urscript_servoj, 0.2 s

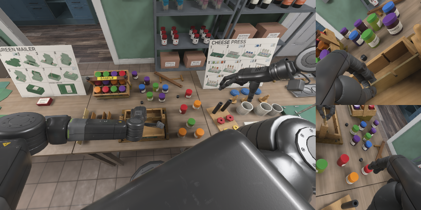R joints 104 131 -93 125 107 -70 -34, 197 -475 1072, 0 0 -100, 89 45 0, 96, tips 15 -12 123, 23 106 124, 6 106 125, -10 40 67, -21 39 60. L joints 72 6 -116 104 13 -71 102, 374 -106 863, 17 -7 -98, -89 40 -19, 0, tips 15 -39 124, 24 -53 125, 6 -53 125, -10 -42 56, -22 -42 51. Torso joints 379. Base. Head -27 56. Camera 54 -36 1460, 50 -25 -83, -45 -89 0
servoj([1.8119, 2.2794, -1.6293, 2.1833, 1.8645, -1.2193, -0.5931]) # right
rq_move(0) # right
set_thumb([0.015, -0.012, 0.123]) # right
set_index([0.023, 0.106, 0.124]) # right
set_middle([0.006, 0.106, 0.125]) # right
set_ring([-0.010, 0.040, 0.067]) # right
set_little([-0.021, 0.039, 0.060]) # right
servoj([1.2618, 0.1026, -2.0274, 1.8196, 0.2290, -1.2418, 1.7735]) # left
rq_move(255) # left
set_thumb([0.015, -0.039, 0.124]) # left
set_index([0.024, -0.053, 0.125]) # left
set_middle([0.006, -0.053, 0.125]) # left
set_ring([-0.010, -0.042, 0.056]) # left
set_little([-0.022, -0.042, 0.051]) # left
set_torso([0.379])
set_base([0.000, 0.000, 0.0000])
set_head([-0.4675, 0.9702])

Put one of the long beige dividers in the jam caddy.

set_little([-0.021, 0.039, 0.059]) # right
servoj([1.2607, 0.1022, -2.0277, 1.8184, 0.2281, -1.2414, 1.7736]) # left
set_thumb([0.015, -0.041, 0.123]) # left
set_middle([0.006, -0.053, 0.124]) # left
set_base([0.000, 0.000, 0.0001])
set_head([-0.4711, 0.9762])
